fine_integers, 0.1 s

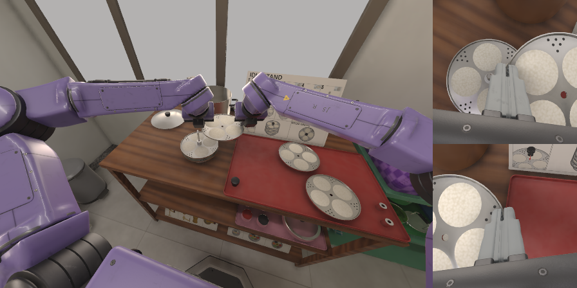R 589 55 957, 54 19 -82, 32 -95 0, 2. L 539 207 958, 56 19 -81, 32 -95 0, 2. Base. Head 17 45. Camera 129 22 1286, 68 21 -71, 29 -96 0
58912,5464,95680,-28621,-4751,-9057,163,53883,20738,95824,-28613,-4705,-9271,166,0,0,0,2963,7852

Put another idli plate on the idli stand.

57797,11208,95658,-28642,-4679,-9193,0,52531,26607,95705,-28606,-4733,-9244,0,0,-1,2,2960,7850
